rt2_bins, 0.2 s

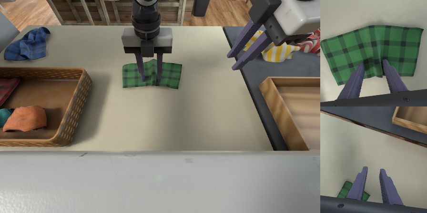R 425 -209 906, 21 0 -98, -96 -17 -21, 30. L 464 33 794, 0 0 -100, 0 -100 0, 46. Base. Head 0 60. Camera 137 0 1145, 50 0 -87, 0 -100 0

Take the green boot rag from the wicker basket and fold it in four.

0 128 128 128 128 128 128 195 128 129 128 129 127 128 184 128 128 128 128 128
